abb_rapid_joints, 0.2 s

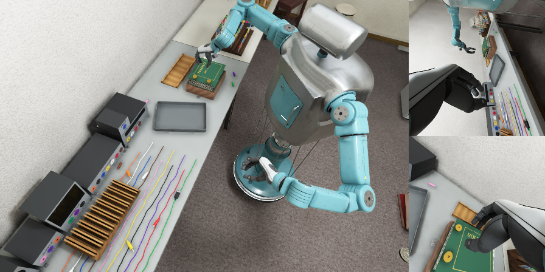R joints 96 79 -93 133 52 -98 105, 406 -400 237, 0 0 -100, 59 -81 0, 36, tips 15 21 124, 24 72 125, 6 72 125. L joints 27 60 -1 107 114 -73 -94, 468 293 301, 60 -33 -73, 25 94 -21, 15, tips 15 -32 125, 24 -62 125, 6 -62 126. Torso joints 328. Base. Camera 778 594 1110, -22 -51 -83, -95 31 5
T_ROB_R: MoveAbsJ [96.0,79.3,-93.0,132.7,52.3,-98.4,105.4], vmax, fine, tool0;
T_ROB_R: g_MoveTo 35.9;
T_ROB_R: Set_thumb [15.0,21.3,124.2];
T_ROB_R: Set_index [24.0,72.5,125.3];
T_ROB_R: Set_middle [6.3,72.0,124.9];
T_ROB_L: MoveAbsJ [26.6,60.2,-1.1,106.6,113.7,-73.3,-93.9], vmax, fine, tool0;
T_ROB_L: g_MoveTo 15.2;
T_ROB_L: Set_thumb [15.1,-31.6,124.6];
T_ROB_L: Set_index [23.9,-61.7,125.5];
T_ROB_L: Set_middle [6.1,-62.1,125.6];
Set_torso [327.8];
Set_base [0.0,0.0,0.0];

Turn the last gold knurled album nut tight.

Stop;
